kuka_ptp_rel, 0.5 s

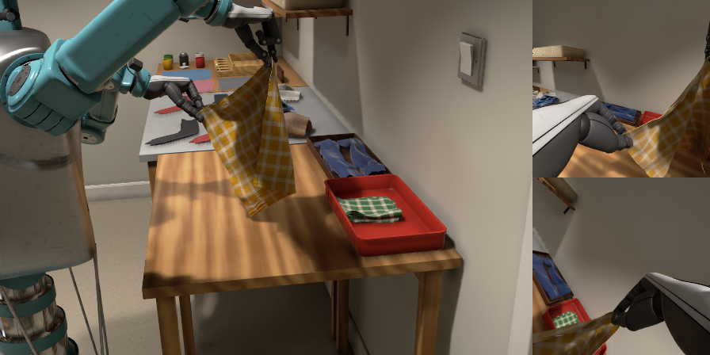R joints 146 40 -116 125 63 -77 92, 519 -175 389, 38 -11 -92, 92 -9 39, 0, tips 13 41 125, 16 52 126, 6 45 63. L joints 49 21 -56 141 3 -99 101, 442 7 247, 36 -62 -70, -92 -35 -16, 0, tips 15 -39 126, 16 -53 126, 7 -45 63. Torso joints 294. Base. Camera -123 -1186 603, 49 79 -37, 84 -53 -3

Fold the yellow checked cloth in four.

R: PTP_REL {A1 -3.98, A2 9.72, A3 -0.13, A4 -1.30, A5 1.18, A6 15.85, A7 -16.42}
R: GRIP(0.1)
L: PTP_REL {A1 8.01, A2 -3.47, A3 0.76, A4 1.11, A5 7.25, A6 -13.73, A7 -4.64}
L: GRIP(0.5)
